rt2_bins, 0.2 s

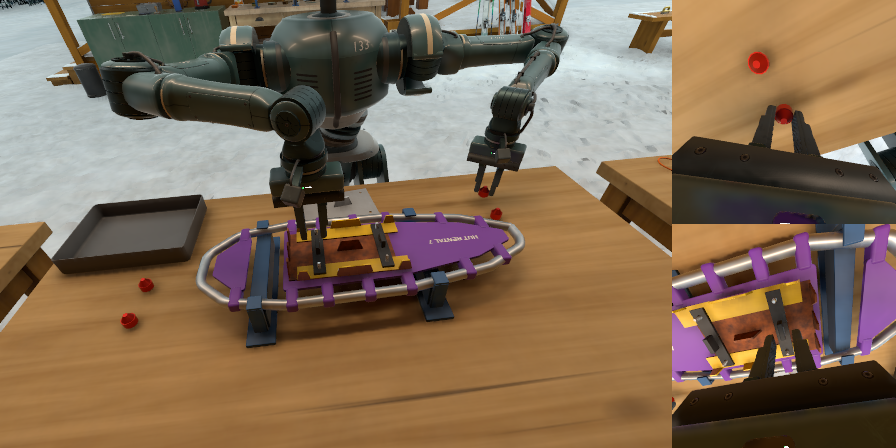R 480 -81 129, 0 1 -100, 1 -100 -1, 24. L 281 347 40, 0 -1 -100, -60 -80 1, 24. Base. Camera 917 -69 501, -77 5 -64, 10 99 -4

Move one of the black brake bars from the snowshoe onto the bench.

0 127 131 124 128 128 128 200 126 131 123 128 128 128 255 128 128 128
